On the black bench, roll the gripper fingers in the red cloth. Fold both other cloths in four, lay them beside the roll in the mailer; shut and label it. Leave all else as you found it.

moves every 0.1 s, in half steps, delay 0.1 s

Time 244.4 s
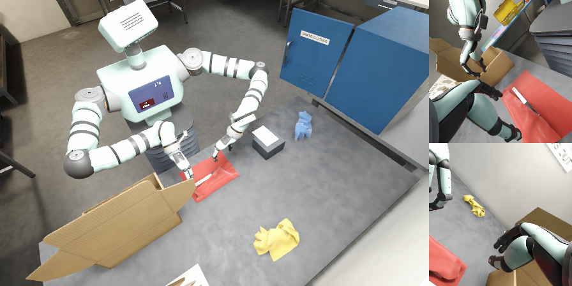C552 R462691353511597480548477415014t513526604i518552605m503553605e388635339 L497692382500600500583500555065t513500605i517423607m504421605e540647462

R517582489t500502500i500498500m500499500 L523506507t500498500i500497498m500503500
R513582487499500498500t501509497i499494498m500496499 L524506509500502500500i500504498m500505499
R511580489t502519493i499487495m500493497e511552511 L524504509500502500500t500498500i500508499m500504500
R510570490t500498500i500501500m500501500e510540510 L520504507502502499500t500497499i500502499m500503500
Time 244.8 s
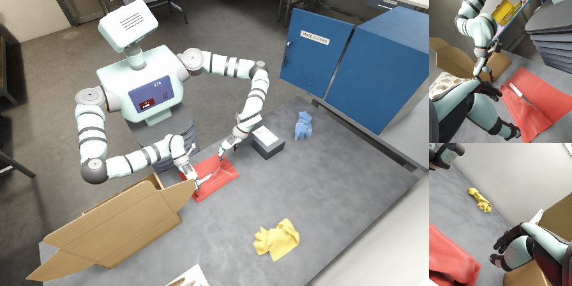C552 R466710351511597479547476415000t514535601i517545603m503549604e392648341 L503694384500600500584500554061t513498605i517424605m504425605e540648465

R507548492t500500501i500501501m500500501e506528508 L512502506t500501500m500501500
R502526496t499491503i501507502m500504502e504516505 L507500502t500494500i500504500m500503500
Rt499494502 Lt500499500i500502500m500501500
Lt500495500i500504500m500501500
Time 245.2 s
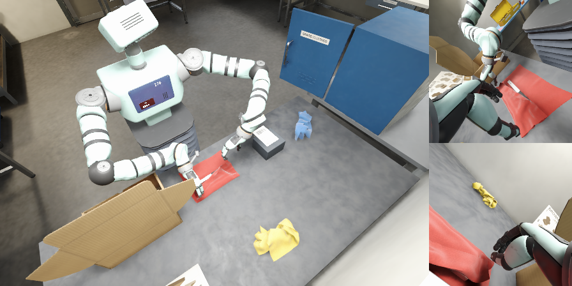C552 R468718350511597479547476415008t513530603i518550605m503551605e393652342 L505695384500600501585500553055t513494605i517426605m504428605e540648465

Lt500501500i501500500m500499500
hold
R498498501
hold
L496496501
hold
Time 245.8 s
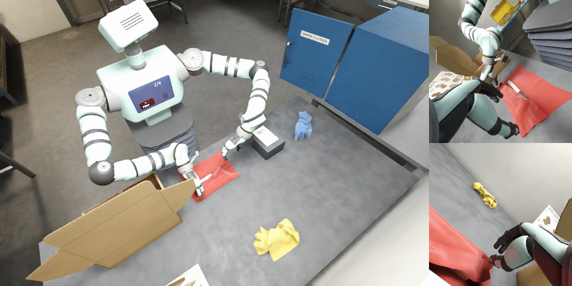C552 R468718350511597479547476415012t512527604i518552605m503552605e393652342 L505695384500600501585500553056t513495605i518426605m504427605e540648465

hold
R497502500 L497496500
R499508498
R498518497
R498524497
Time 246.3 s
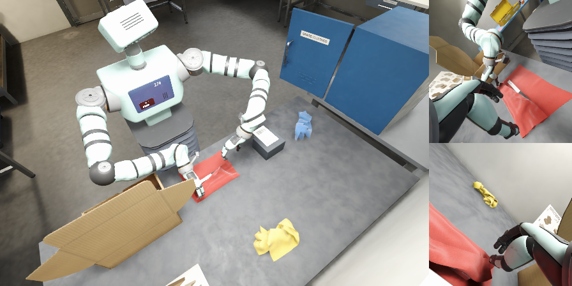C552 R468720349511597479547476415012t512527604i518552605m503552605e393654342 L505695384500600501585500553056t513495605i518426605m504427605e540648465

R498524497
R499522496
R501518494
R501512489
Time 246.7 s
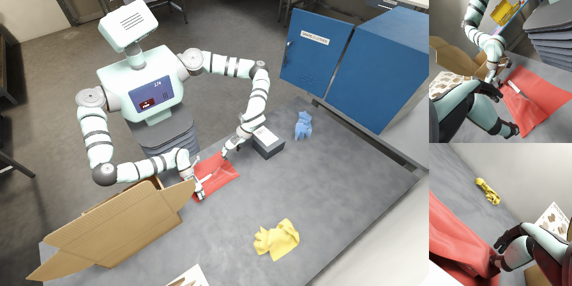C552 R468725348511597479547476415012t512527604i518552605m503552605e393657343 L505695384500600501585500553056t513495605i518426605m504427605e540648465

R503506485
R507500480e504492499
R507498477e506488498
R508498474
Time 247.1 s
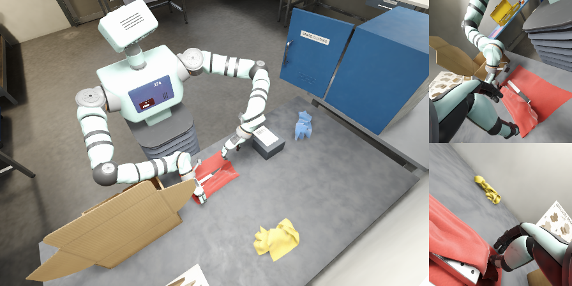C552 R470727344511597479547476415012t512527604i518552605m503552605e394656343 L505695384500600501585500553056t513495605i518426605m504427605e540648465

R509498476
R509500476
R507500477t500500501
R507498477
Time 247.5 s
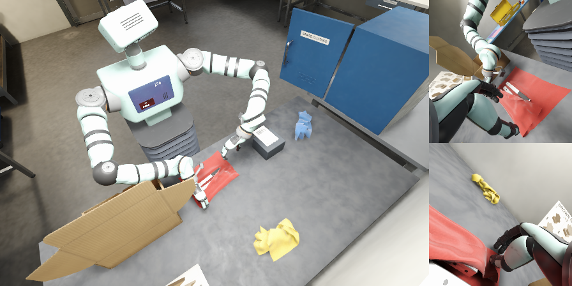C552 R472727338511597479547476415012t513527604i518552605m503552605e394655343 L505695384500600501585500553056t513495605i518426605m504427605e540648465

R509500476t500499501
R509500478
R506500485
R503500490t500499500
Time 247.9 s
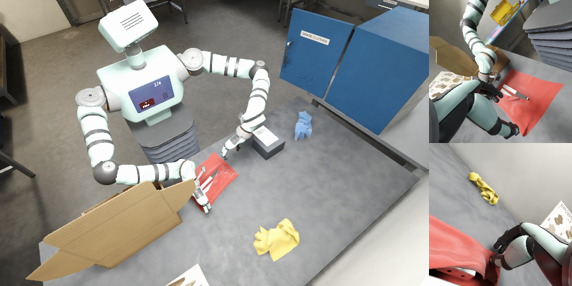C552 R475727334511597479547476415012t513527605i518552605m503552605e395655343 L505695384500600501585500553056t513495605i518426605m504427605e540648465

hold
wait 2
R497496500
R497488500e502490499
R497476502e500482497
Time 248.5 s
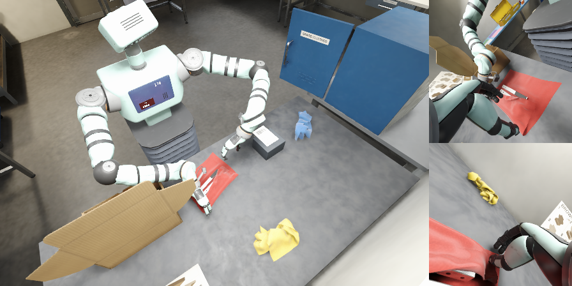C552 R475726333511597479547476415013t513526605i518552605m503552605e395654343 L505695384500600501585500553056t513495605i518426605m504427605e540648465

R496466505500498500500i500501500m500501500e498478494
R497464510504492502500
R500468513506484505500t500497499i500503500m500503500
R503470513509476508500
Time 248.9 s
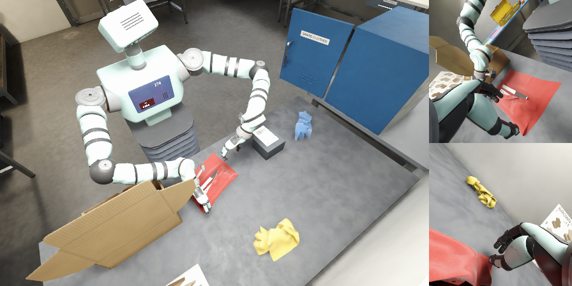C552 R475720334511598481551478417014t513526605i518553605m503553605e393648341 L505695384500600501585500553056t513495605i518426605m504427605e540648465

R502474516511472511500t500497500
R503476518513470510500t500496500i500504500m500503500
R505476519513468510500m500504500
R503478518513470510500t500496500i500505500m500505500e500462497
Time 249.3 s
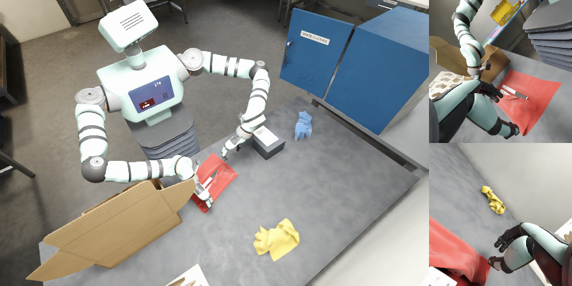C552 R476715338506599491570489429021t513523604i518556605m503556605e391641340 L505695384500600501585500553056t513495605i518426605m504427605e540648465

R503478518513472510500i500502500m500503500e502464499
R503482513509478508500t500497500i500503500m500502500e503478500
R500486507505486504500m500501500
R498492504
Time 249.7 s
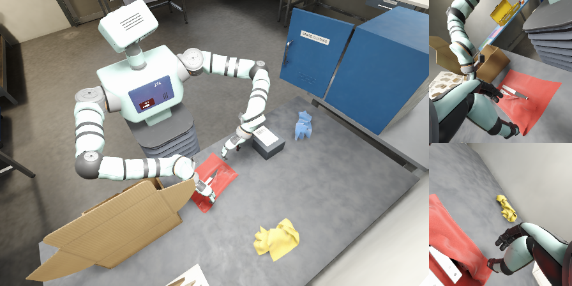C552 R477711342500600499582499443028t513519604i518560605m503560605e392635340 L505695384500600501585500553056t513495605i518426605m504427605e540648465

hold
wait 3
R497498500
R494498499
hold
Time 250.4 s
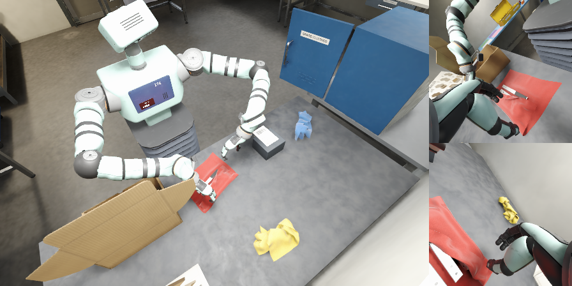C552 R477711342500600500583500444030t513518604i518561605m503560605e391635339 L505695384500600501585500553056t513495605i518426605m504427605e540648465

hold
hold
R500500507502502503500
R503504513506502508500
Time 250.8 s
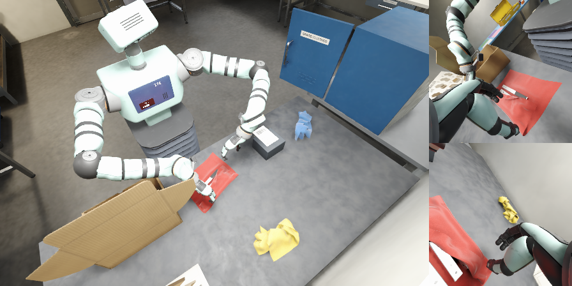C552 R477711342499600501583501444030t513518604i518561605m503560605e392635340 L505695384500600501585500553056t513495605i518426605m504427605e540648465

R507510522510506513500
R512514529512508516500
R513518533515510519500
R512520536515510519500
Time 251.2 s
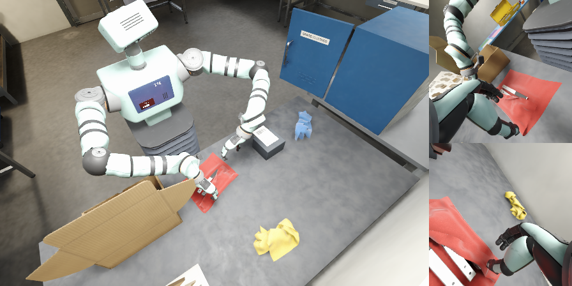C552 R479715348487599510578516440030t513518604i518561605m503560605e400636343 L505695384500600501585500553056t513495605i518426605m504427605e540648465

R509518528511508514500
R502516519507504510500
R496518511
R494518505
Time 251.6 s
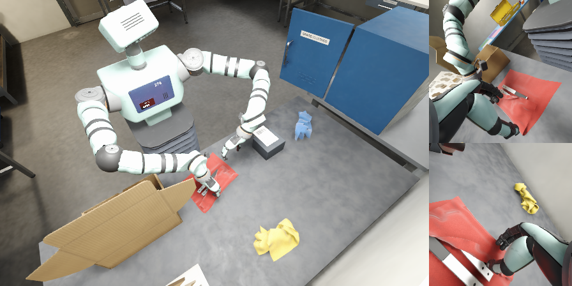C552 R480719353480597517574526438030t513518604i518561605m503560605e405637346 L505695384500600501585500553056t513495605i518426605m504427605e540648465

R490514507
R486506511
R483498513
R481494515
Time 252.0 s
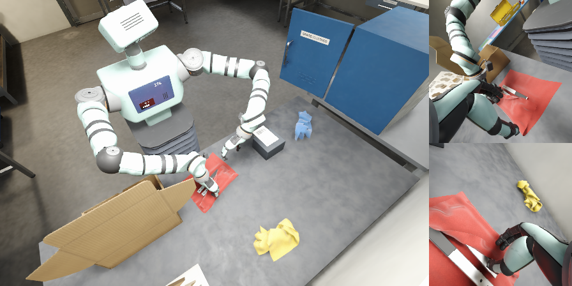C552 R478722355480597517574526438030t513518604i518561605m503560605e404639345 L505695384500600501585500553056t513495605i518426605m504427605e540648465

R480494513
R481494515
R479496516
R479500516e496492498
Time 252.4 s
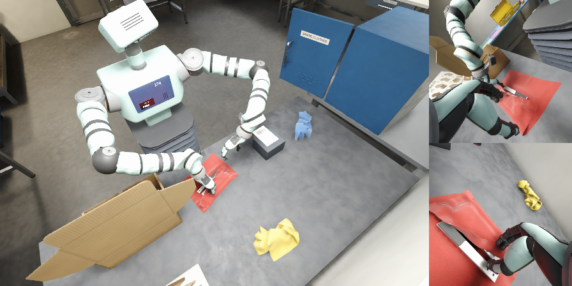C552 R474722358480597516574526438030t513518604i518561605m503560605e402638344 L505695384500600501585500553056t513495605i518426605m504427605e540648465

R481502515
R481502515
R478502517
R476500518
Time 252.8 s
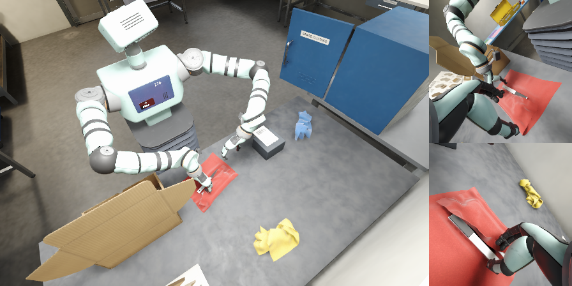C552 R470723361480597516574526438030t513518604i518561605m503560605e401637344 L505695384500600501585500553056t513495605i518426605m504427605e540648465

R476498518
R478498517
R478498517
R477494520
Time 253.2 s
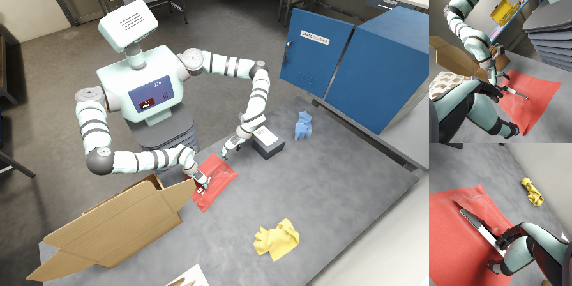C552 R466723365480597516574526438030t513518604i518561605m503560605e400636343 L505695384500600501585500553056t513495605i518426605m504427605e540648465

R479482516
R483468513
R484462512
R486460511
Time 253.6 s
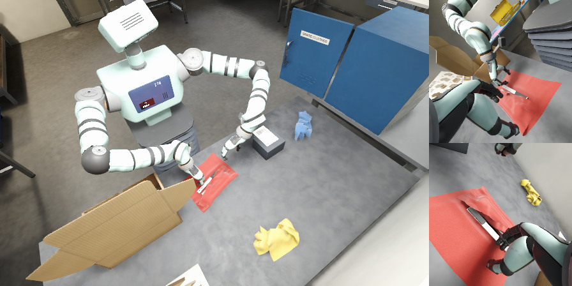C552 R462718368480597516574526438030t513518604i518561605m503560605e398633342 L505695384500600501585500553056t513495605i518426605m504427605e540648465

R490468507
R494480505
hold
hold
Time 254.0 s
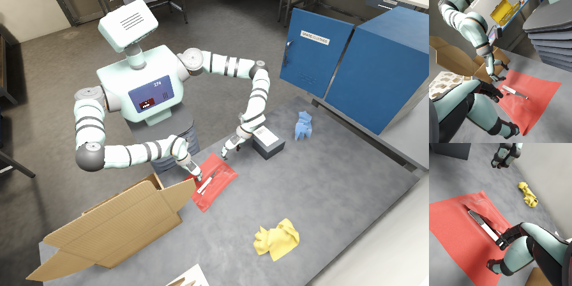C552 R461713369480597517574526438030t513518604i518561605m503560605e396628342 L505695384500600501585500553056t513495605i518426605m504427605e540648465

hold
R502496493
R511498484
R524500472
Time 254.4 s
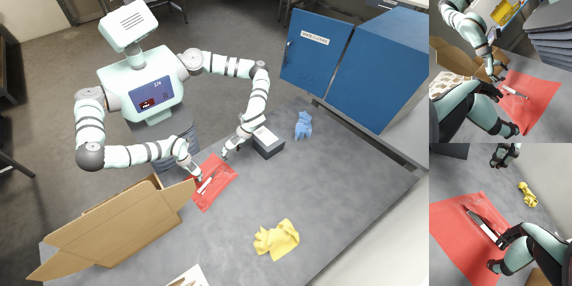C552 R462713367480597517574526438030t513518604i518561605m503560605e396629342 L505695384500600501585500553056t513495605i518426605m504427605e540648465

R535500460
R540500454
R540500454
R539506455
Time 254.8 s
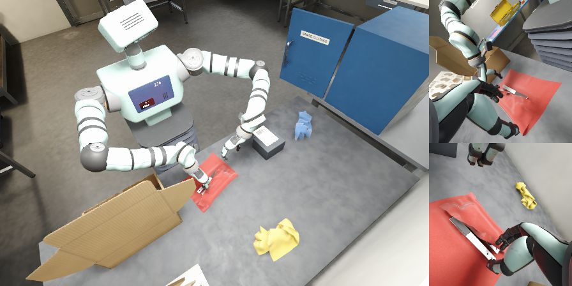C552 R471714358480596517574527439030t513518604i518561605m503560605e399631343 L505695384500600501585500553056t513495605i518426605m504427605e540648465

R535512460
R524520472
R515526483
R505526494
